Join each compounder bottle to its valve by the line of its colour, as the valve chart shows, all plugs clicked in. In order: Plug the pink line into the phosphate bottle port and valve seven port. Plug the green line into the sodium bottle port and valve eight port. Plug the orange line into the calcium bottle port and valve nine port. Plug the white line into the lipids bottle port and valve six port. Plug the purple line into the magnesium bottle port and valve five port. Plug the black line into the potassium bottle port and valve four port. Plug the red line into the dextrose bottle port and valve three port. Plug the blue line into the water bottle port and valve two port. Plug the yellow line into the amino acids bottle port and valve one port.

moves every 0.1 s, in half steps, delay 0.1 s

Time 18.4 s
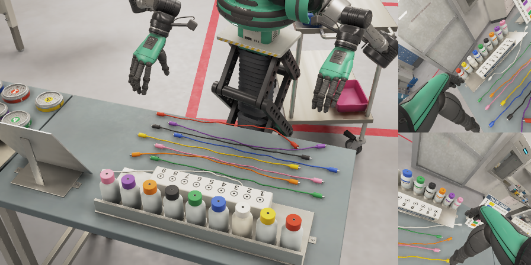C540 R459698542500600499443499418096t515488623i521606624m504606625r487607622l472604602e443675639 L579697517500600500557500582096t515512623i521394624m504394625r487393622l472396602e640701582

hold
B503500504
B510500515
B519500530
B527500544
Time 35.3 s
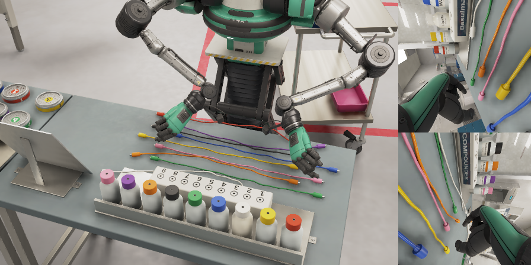C540 R457759550427564525468500405020t515522624i515569625m506543575r490540567l479539560e441673591 L579761507571564472537500593021t515479625i515431626m506456574r490460566l479461559e631702569

R499510498t501515497i502480495m500500497r500501498l500500498 Lt500491498i501513497m500500499r500500499l500500499
Rt500503500i500499500m500501500r501500500l500500499 Lt500499500i500501500m501500500r500500499l500501500
Rm500500501 Lt500496499i500503499m501500500
Rr500500501 Lt501484496i502512496m500500498r500500498l500500499
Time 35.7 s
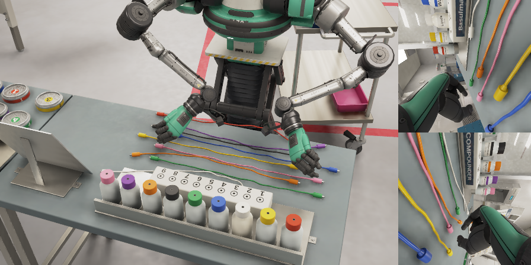C540 R457760550427564525468500405012t515527624i516564625m506544574r491540566l478539559e441674591 L579761507571564472537500593014t515475624i516435625m507456574r490460565l479461559e631703569

Rl500500501 Lt500499500i500497500m499500500r500500501l500499500
R500502500 L500502500r500500501
R501516502 L500514500
R503530501500498500500 L500530500502502499500i499496501
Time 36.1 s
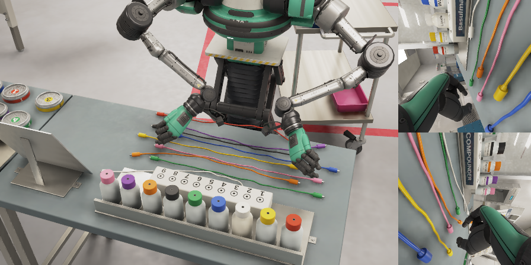C540 R457761550428564525468500405015t515526624i516567625m506543574r490540566l478539560e442675591 L579762507571564472537500593013t515473624i516433625m506456574r490460566l478460559e631703569

R501536502e513520493 L500538500
R500534500500498500500e513518493 L500536500500502500500
R500526500500498500500 L498526501
R500514500 L498514501
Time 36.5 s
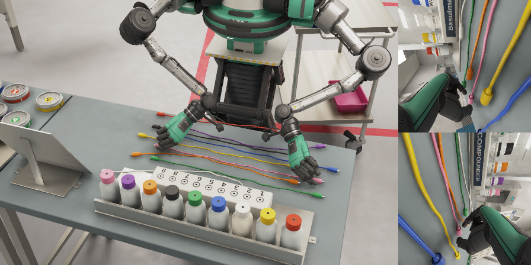C540 R458768550427564524469500405015t515526624i516567625m506543574r490540566l478539560e444679590 L579769507571564471538499592015t515474624i515432625m506456574r490460566l478460559e629706569

hold
hold
hold
R500502500 L502502499
R500504500 L502504499
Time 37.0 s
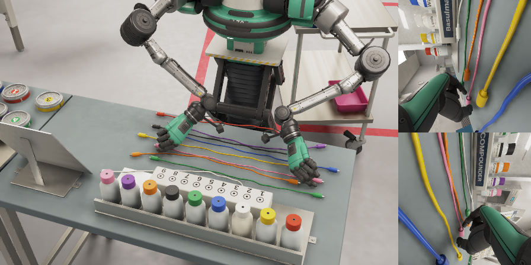C540 R458769550427564523470500405015t515526624i516567625m506543574r490540566l478539560e444679590 L578770507571564471538499592015t515474624i515432625m506456574r490460566l478460559e629706569

R500504500
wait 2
Ri499501500 L500502500
L500504500
hold
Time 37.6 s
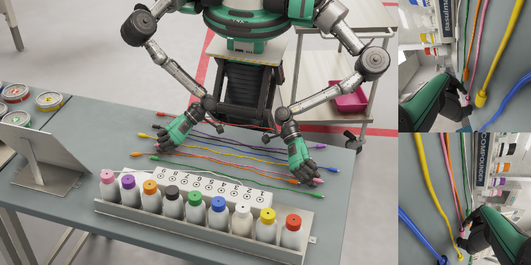C540 R458770550427564523470500405015t515525624i515567625m506543574r490540566l478539560e444680590 L579770506571564471538499592015t515474624i515432625m506456574r490460566l478460559e629706569

hold
Rt500505500i500496500 L501502502t500496500i500505500
R499500498 L501500504501498502500
Ri500496500 Lt500496500i500506500
Rt500504500i500496500 Lt501496500i501506500
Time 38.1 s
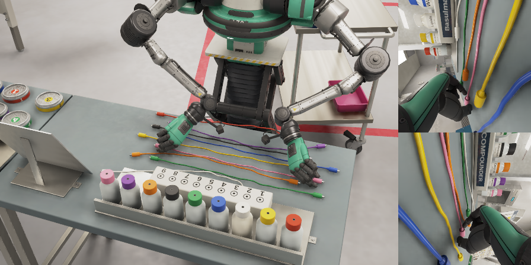C540 R457770550427564523469500405009t515530624i515564625m506543574r490540566l478539560e444680590 L579770507571565472537500593010t515471624i515436626m506457574r490460566l478460559e629706569

Ri500496500 Li501506500
Rt500504500i500495500 Lt500497500i501507499
Rt500504500i501495500 L500502500t500497500i501508499
Rt500504500i501494500 Lt500497500
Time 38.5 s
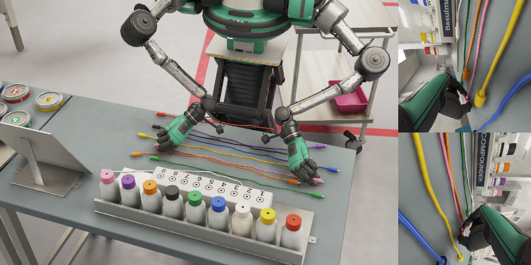C540 R457770550427564523470500405005t515533624i515561626m506543574r490540566l478539560e444680590 L579770507571565472537500593005t515468624i515440626m506457574r490460566l478460559e629706569

Rt500502499i500496499 Lt500497499i501505498
R500500500t501509497i502489496m500500498r500500498l501500498 L501500502t501490497i502511496m500500498r500500498l501500498
R500492500t502515494i503484493m500500497r500500497 L499494503t502483494i503518493m500500497r500500497
R502482499t502517494i503483493m500500497r500500497l501500497 L496484501t502482494i503518493r500500497l501500497
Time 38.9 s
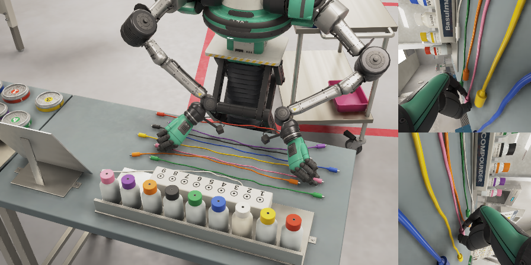C540 R458769550427564523470500405002t515534624i516559625m506543573r490540565l479539559e444679590 L579770507571565472537500593003t515467624i516442625m506456573r490460565l479460558e629706569

R506468498t501511496i501490496m500500497r500500497 L494468500t501488496i502512495m500500497r500500497
R509458497t501507498i501493498m500500497r500500497l501500497 L492456503t501493498i501507498m500500497r500500497l500500498
R509454497m500500497r500500497 L492454503m500500497r500500497l500500498
R508460497i501493498m500500497r500500497l500500498e496474501 L492458503m500500497r500500497l500500498
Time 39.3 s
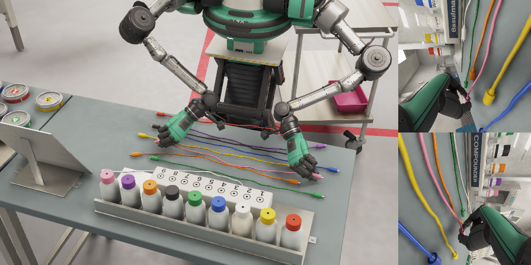C540 R459763549427564523470500405002t515534624i516559625m506544569r490540562l479539555e443675591 L577764507571565472538499593003t515467624i516442625m506456569r490460561l479460555e630704569

R504474499m500500497r500500497l500500498e500482500 L494474502m500500497r500500497l500499498
Re500492500
Rm500500497r500501498l500501498 Lm500500497r500499498l500499498
hold
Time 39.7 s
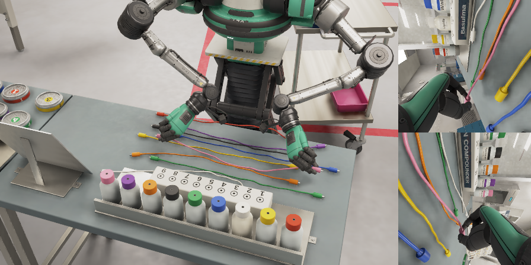C540 R460758549427564523470500405003t515534624i516559625m506544566r490540559l479539553e442673591 L577759508571565472538500593003t515467624i516442626m506456566r490460558l479459553e630703568

R499498498
R495494491494504496500m500501498r499501499l500501499 L487494500500496506500m500499498r499499499l500499499
R489490481485510488500 L473486501500492517500
R477480459473516478500 L443478505500488532500e480506486
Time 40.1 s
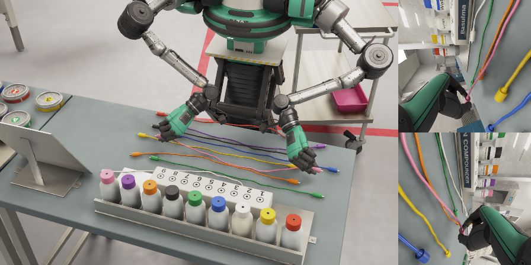C540 R459758547430568523466497406003t515534624i516559625m506545563r490541557l478541551e441672592 L574758508568569474535501594004t515467624i516442626m506455563r490459557l478458551e629704568

R469470441466522469500r500501499 L416472508500486542500r500498499e468512481
R459460432463526466500 L395470509500482549500e454524478
R456456429461526467500 L388474512501482551500e447530481
R454454429460526465500 L386478514501482551500
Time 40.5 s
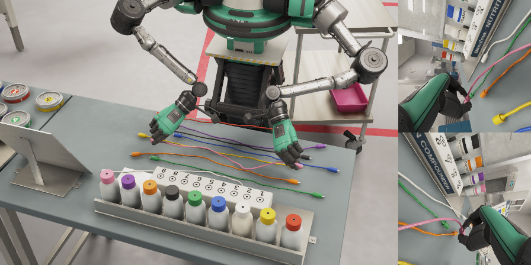C540 R452751534451586513449484416003t515534624i516559625m507545563r490542556l478541551e433670598 L553754510545587481522510597004t515467624i516442626m506455563r490457556l478458551e621708564

R454452429460526465500e468488530 L386480514501482551500t501492498i501508497
R452452434461526467500e472490529 L387486516501482551500t501490497i502510496
R452450434459526468500e474496528 L387490516500482549500t501492498i501508497
R450450437459526468500r500501499e477500525 L386494514498482549500t501490497i501510497
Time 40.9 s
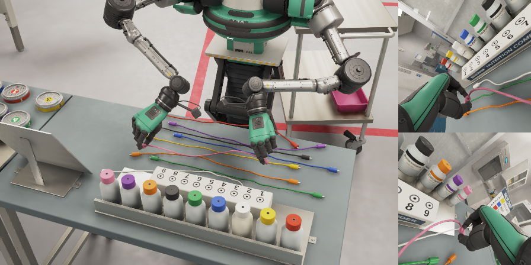C540 R444743520471596497432477430003t515534624i516559625m507545563r490542556l478541551e427668603 L532751513518597485507514599004t515467624i516443625m506455563r490457556l478458551e607715562

R451452439461524467500t501508498i501492498e479502524 L386496514498482549500t501492498i501508498
R450450437460524465500e485502518 L386498514499484551500t501490497i501510497
R450452437460526465500 L386500514501484551500t502488496i502512495
R450458437461526467500t502510497i502490496 L386502514500482549500t502486496i503514495
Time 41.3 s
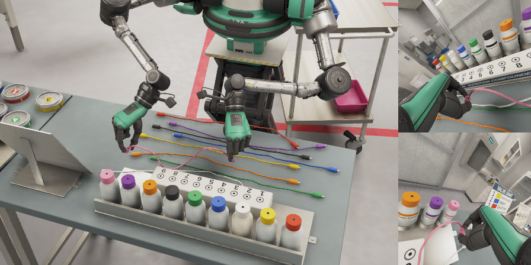C540 R434732506492596473416479451003t515534624i516559626m507545563r490543556l478541551e424669607 L507750516484598485489513599003t515467624i516442626m506455563r490457556l478458551e593722565

R452466436461526467500t502512496i502488495 L388506514500482549500t502484495i503515494
R459480438461526467500t502514495i502487495 L400506505498482549500t502482494i503517493e443526524
R472496444462524469500t502516495i503485495 L418508501499484547500t502483494e457520521
R485510457470520474500t502518494i503483494l500501500 L439508496499488539500
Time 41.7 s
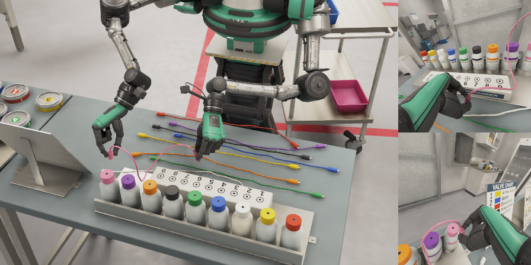C540 R426726492507585448405491472002t515535624i516559625m507545563r490543556l478541551e425674606 L484751518454587482473506596003t515466624i517443625m506455563r490457556l478458551e580727570

R496514470477514483500t502517494 L457504492497490529500
R500514483486508490500t502515495i502484494 L476502491498494518500
R502510493492506494500t501509497i501490496 L489500493500496511500t503485495i502515494
Rt501506498i501493498 Lt502490497i500510497
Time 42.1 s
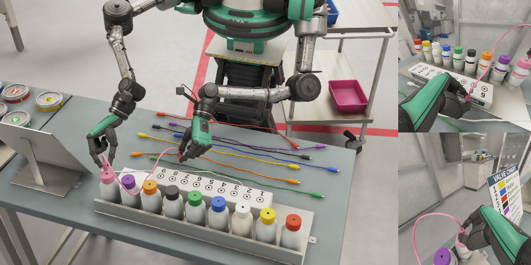C540 R424728486511576436402499481002t516535624i516559625m507545563r490543556l478542551e427677604 L475751516441577478466500594003t515466624i517443625m506455563r490457556l478458551e577729572

Lt502493498i500507498
Rt501507498i501493498
hold
R500500500 Li501508497
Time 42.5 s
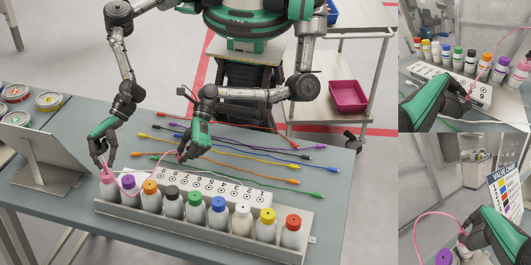C540 R425729486511575435402499482003t516534624i516559626m507545563r490543556l478542551e427678604 L475751516440577478466500594003t516466624i516442626m506455563r490457556l478458551e577729572

hold
R501502502e500494500
R501504502
R501506502
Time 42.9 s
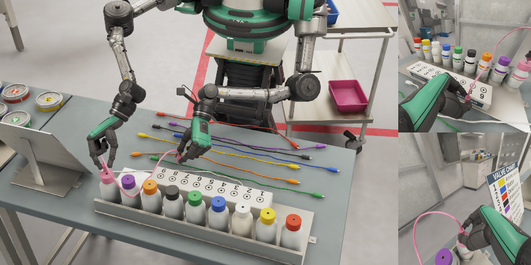C540 R425729486511575435402499482003t516534624i516559626m507545563r490543556l478542551e427677604 L475751516440577478466500594003t517466624i516442625m506455563r490457556l478458551e577729572

R499508503
R498506501 Lt499493498
R500506500
R500506500
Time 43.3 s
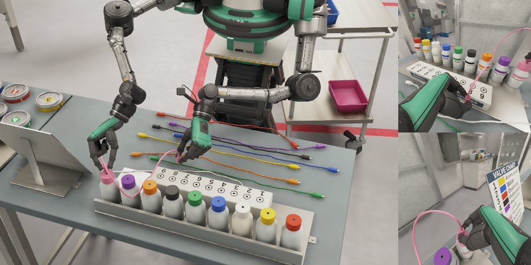C540 R424731486511575435402499482003t516534624i516559625m507545563r490543556l478542551e427678604 L475751516440577478466500594003t516467624i516442625m506455563r490457556l478458551e577729572

R500506500t500508498i501491497
Rt500510497i501490496
Rt500512496i502488496
Rt500514495i502487495
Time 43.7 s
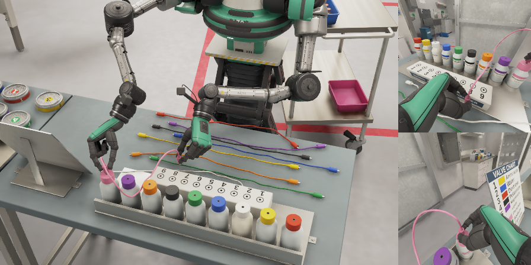C540 R424731486511575435402499482003t516534624i516559625m507545563r490543556l478542551e427678604 L475751516440577478466500594003t515467624i516442625m506455563r490457556l478458551e577729572

Rt501516495i503485495
Rt501517494i503483493
Rt500517494
R498502501
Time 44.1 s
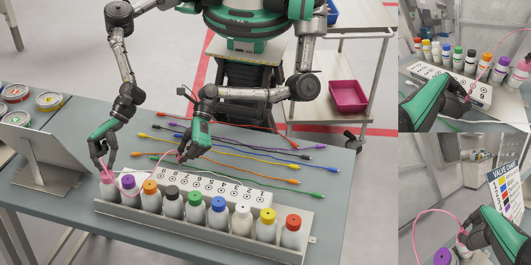C540 R424731486511575435402499482002t517535624i516559625m507545563r490543556l478542551e427678604 L475751516440577478466500594003t515467624i516442625m506455563r490457556l478458551e577729572

R497502499
R501502497
R504502499
R504502501
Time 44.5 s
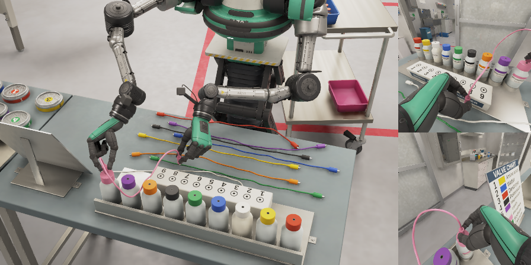C540 R425731486511575435402499482002t516535624i516559625m507545563r490543556l478542551e427678603 L475751516440577478466500594003t515467624i516442625m506455563r490457556l478458551e577729572

R503502503
R499502504
R497504503
R498504501
